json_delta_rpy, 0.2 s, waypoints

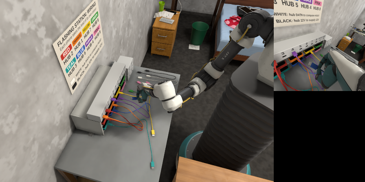R 421 -442 961, 36 -23 -90, -55 -84 0, 0, tips 17 38 107, 19 52 109, 7 45 62, -10 44 55, -22 42 50. Base. Camera 865 12 1768, -45 -47 -76, -72 69 0

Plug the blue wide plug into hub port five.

{"arm": {"position": {"x": 6.2, "y": -21.2, "z": -3.1}, "rotation": {"roll": 0.5, "pitch": 1.4, "yaw": -9.2}, "thumb": {"thumb_x": 1.0, "thumb_y": 10.1, "thumb_z": -5.1}, "index": {"index_x": 2.0, "index_y": -10.9, "index_z": -7.0}, "middle": {"middle_x": 0.0, "middle_y": -0.1, "middle_z": -0.1}, "ring": {"ring_x": -0.1, "ring_y": 0.2, "ring_z": -0.4}, "little": {"little_x": 0.3, "little_y": 0.3, "little_z": -0.3}}}
